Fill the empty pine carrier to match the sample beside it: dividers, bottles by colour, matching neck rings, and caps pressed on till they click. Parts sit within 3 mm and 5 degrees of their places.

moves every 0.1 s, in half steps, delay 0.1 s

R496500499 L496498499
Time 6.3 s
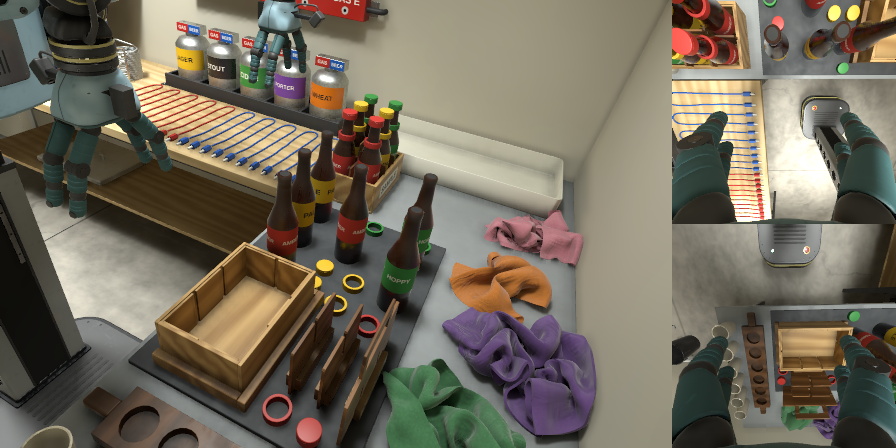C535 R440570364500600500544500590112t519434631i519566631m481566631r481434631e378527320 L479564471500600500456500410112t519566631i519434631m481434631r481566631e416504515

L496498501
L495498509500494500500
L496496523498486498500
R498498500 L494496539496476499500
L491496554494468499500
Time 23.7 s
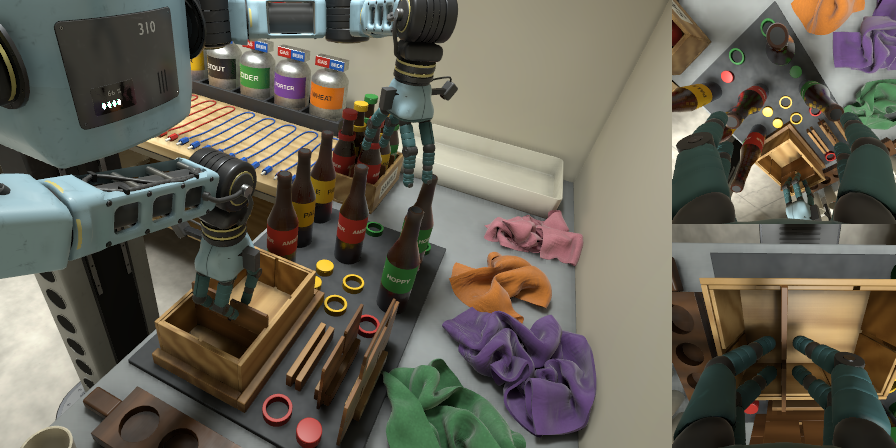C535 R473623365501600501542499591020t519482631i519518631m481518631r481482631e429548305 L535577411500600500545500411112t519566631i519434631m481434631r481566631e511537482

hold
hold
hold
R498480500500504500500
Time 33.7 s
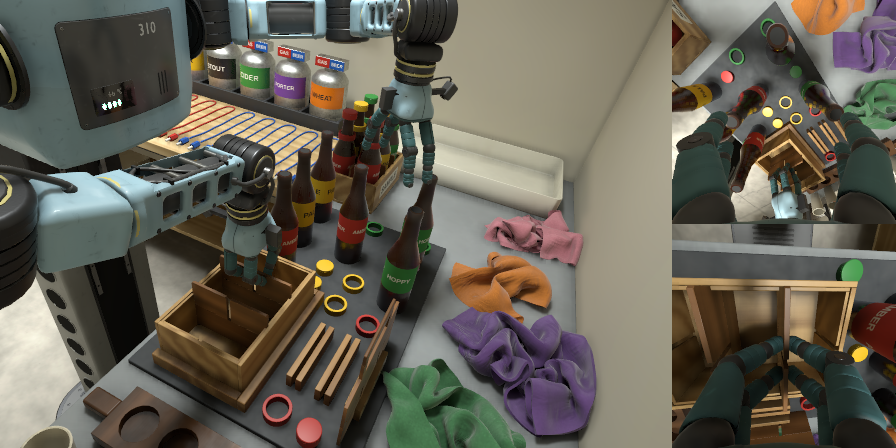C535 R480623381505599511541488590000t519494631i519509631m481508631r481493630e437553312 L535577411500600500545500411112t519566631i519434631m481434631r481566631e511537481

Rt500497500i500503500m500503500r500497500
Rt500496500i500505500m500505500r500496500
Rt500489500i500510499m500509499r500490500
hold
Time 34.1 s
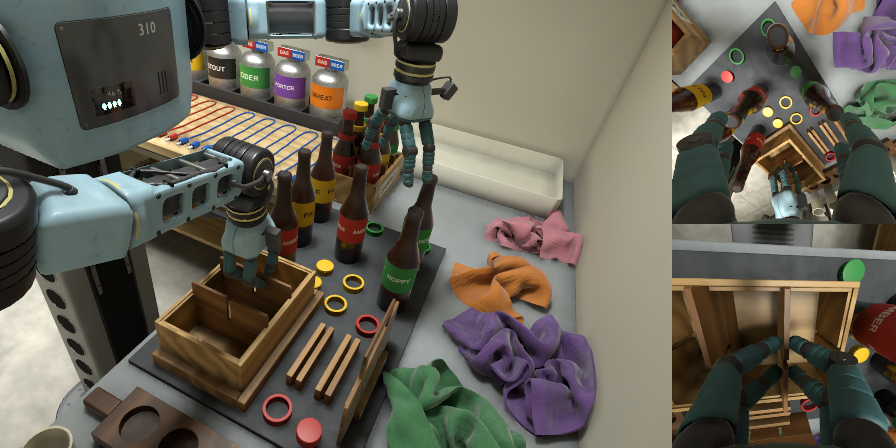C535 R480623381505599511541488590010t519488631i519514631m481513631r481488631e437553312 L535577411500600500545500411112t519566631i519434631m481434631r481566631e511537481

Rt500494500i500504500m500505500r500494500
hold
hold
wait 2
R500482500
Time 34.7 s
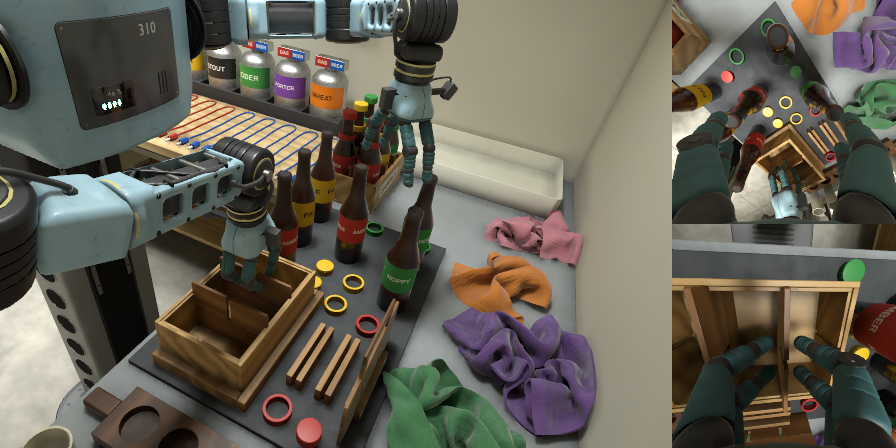C535 R480623381505599511541488590020t519482631i519518631m481518631r481482631e437553312 L535577411500600500545500411112t519566631i519434631m481434631r481566631e511537481

R504464497500506500500
R522452484501526504500
R542448471499546506500e506470501
R564452457499566508500
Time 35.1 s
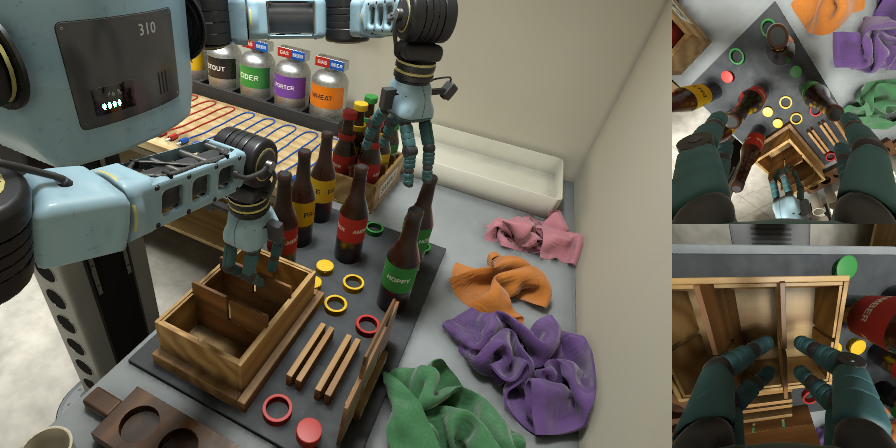C535 R483617379505599510550489586020t519482631i519518631m481518631r481482631e437550311 L535577411500600500545500411112t519566631i519434631m481434631r481566631e511537481

R578456446497576509500
R586462443497580509500
R587464441497582509500
R589466441497582507500
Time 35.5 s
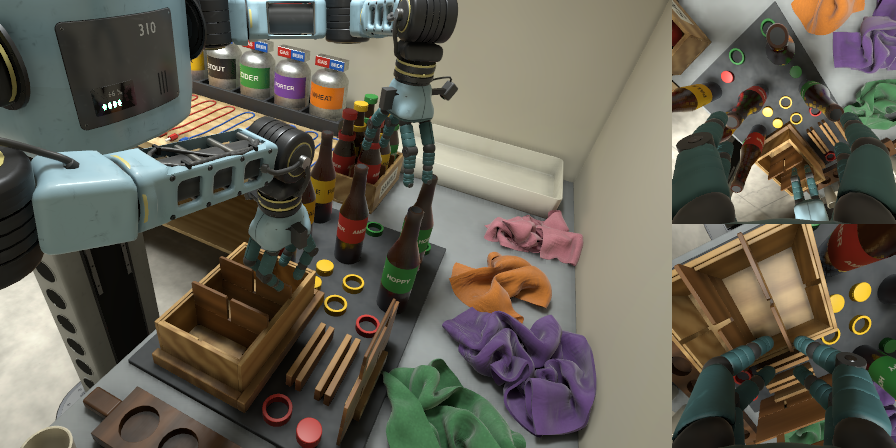C535 R496611371503600508581493559020t519482631i519518631m481518631r481482631e440547313 L535577411500600500545500411112t519566631i519434631m481434631r481566631e511537481

R589468439495584507500
R591470438495584507500
R591470438495584505500e535484539
R591472438494582503500e540482546
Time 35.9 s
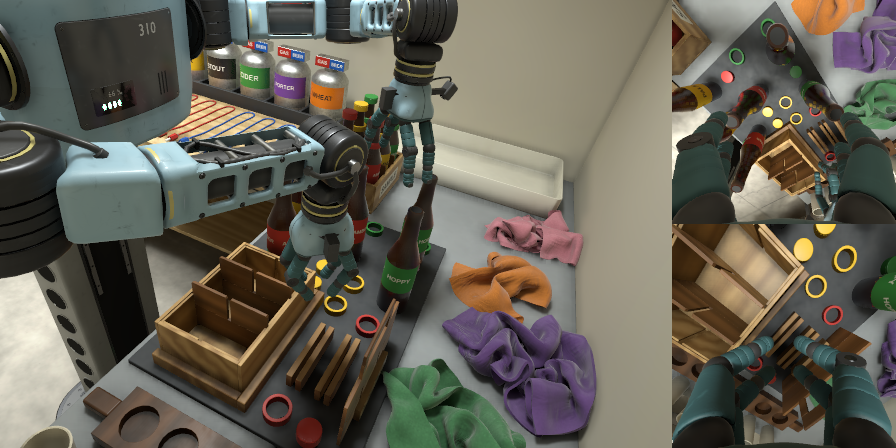C535 R510606361501600505598498518020t519482631i519518631m481518631r481482631e444546318 L535577411500600500545500411112t519566631i519434631m481434631r481566631e511537482

R589472439494582503500
R589474439494582501500
R584478441494578501500
R563490455494562501500
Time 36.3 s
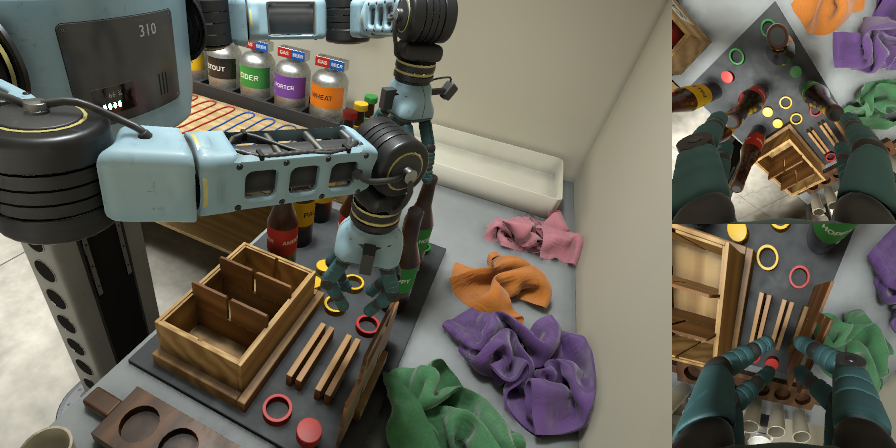C535 R524602352500600502597501475020t519482631i519518631m481518631r481482631e451543326 L535577411500600500545500411112t519566631i519434631m481434631r481566631e511537481

R542502471494542499500
R520508485496524499500
hold
hold
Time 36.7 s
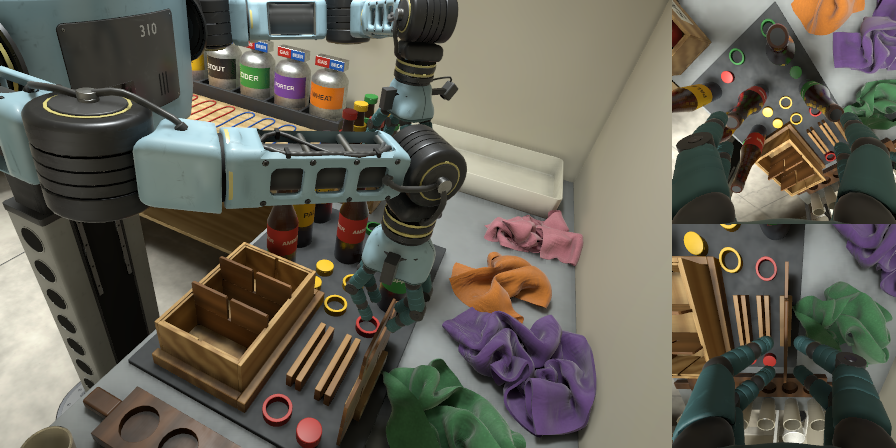C535 R530603348499600500591501458020t519482631i519518631m481518631r481482631e454544332 L536577411500600500545500411112t519566631i519434631m481434631r481566631e511537482

R498500498
hold
hold
R498510498
R496520499
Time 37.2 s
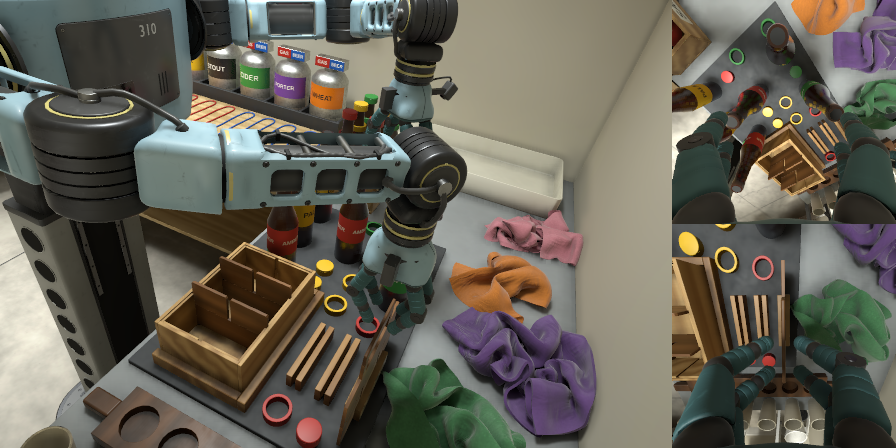C535 R530603348500600500590500457020t519482631i519518631m481518631r481482631e454544332 L535577411500600500545500411112t519566631i519434631m481434631r481566631e511537482

R496532499
R496538499t500505500i500495500m500494500r500504500
R496538499
R496532499t500505500i500495500r500504500
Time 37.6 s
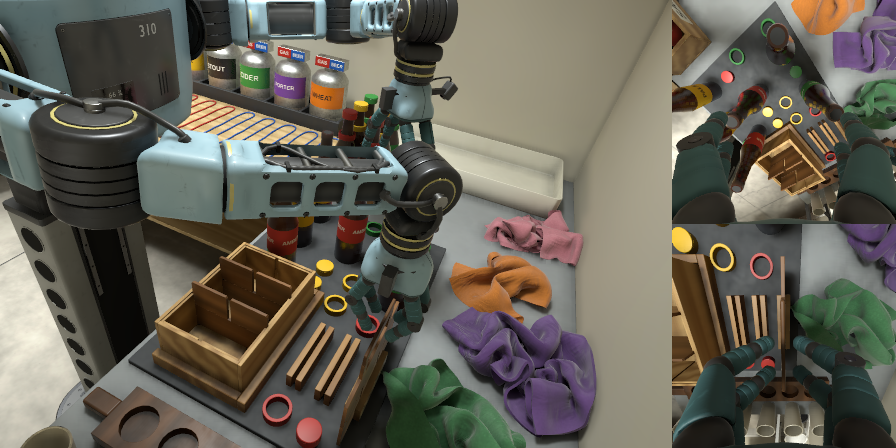C535 R530609348500600500590500457014t519485631i519515631m481515631r481485631e454547333 L535577411500600500545500411112t519566631i519434631m481434631r481566631e511537482

R498520500t500505500i500495500m500494500r500504500
R496512501t500505500i500495500m500494500r500504500
R496506501t500505500i500495500m500494500r500504500
Rt500505500i500495500m500494500r500504500
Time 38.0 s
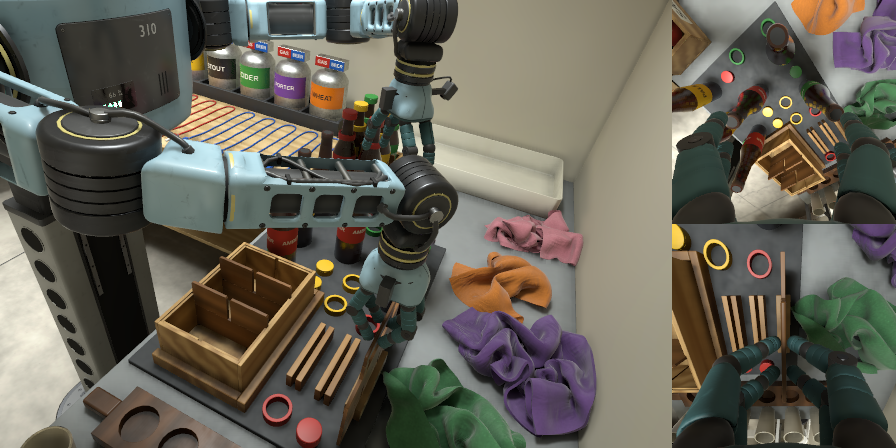C535 R530611348500600500590500457003t519490631i519510631m481509632r481489631e455548333 L535577411500600500545500411112t519566631i519434631m481434631r481566631e511537482

Rt500499500i500494500m500499500r500504501
Rt500499499i500500499m500500499r500504500
Rt500507497i500491496m500489495r500508497
Rt500518491i500477486m500475486r500522487
Rt500526485i500465475m500464474r500533476
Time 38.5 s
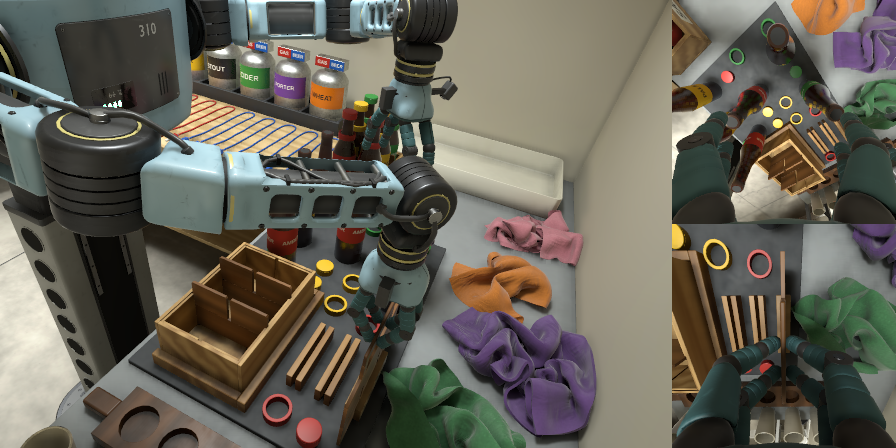C535 R530612348500600500590500457001t519491631i519508631m481508631r481491631e455548333 L535577411500600500545500411112t519566631i519434631m481434631r481566631e511537481

Rt500526484i500463472m500462471r500535473
hold
Rr500534474
Rm500463472
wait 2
R494476501
R494452501
